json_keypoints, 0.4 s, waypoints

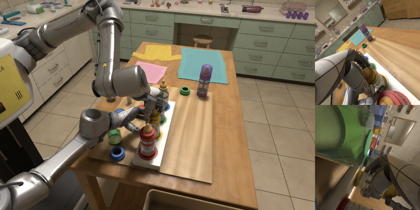R 674 146 931, 91 11 -39, -11 99 0, 47, tips 13 18 134, 25 81 135, 6 81 135, -11 81 131. L 680 145 1004, 0 -1 -100, -12 -99 1, 58, tips 13 -14 134, 26 -88 136, 7 -88 135, -11 -44 71. Base. Camera 858 -358 1499, -24 73 -64, 94 33 2
{"right": {"points": [564.2, 133.3, 978.1, 677.6, 112.8, 930.9, 670.0, 179.3, 931.0], "thumb": [13.2, 17.8, 133.9], "index": [25.1, 80.5, 135.2], "middle": [6.4, 81.2, 135.2], "ring": [-10.8, 81.2, 131.3]}, "left": {"points": [680.6, 146.7, 1124.1, 675.8, 106.7, 1004.5, 684.8, 184.1, 1003.7], "thumb": [12.5, -13.6, 133.9], "index": [26.0, -87.8, 135.6], "middle": [6.9, -87.6, 135.1], "ring": [-10.7, -43.7, 71.0]}, "base": [0.0, 0.0, 0.000]}

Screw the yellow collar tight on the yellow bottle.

{"right": {"points": [564.0, 132.7, 978.1, 676.7, 119.2, 931.0, 670.6, 171.8, 931.1], "thumb": [10.3, 41.1, 129.1], "index": [24.9, 67.9, 133.3], "middle": [6.0, 74.1, 134.1], "ring": [-11.1, 78.1, 130.6]}, "left": {"points": [680.1, 144.2, 1125.4, 680.9, 105.1, 1005.3, 679.6, 183.6, 1005.4], "thumb": [12.1, -13.0, 134.0], "index": [26.0, -88.0, 135.6], "ring": [-10.7, -43.5, 70.8]}, "base": [0.0, 0.2, 0.000]}
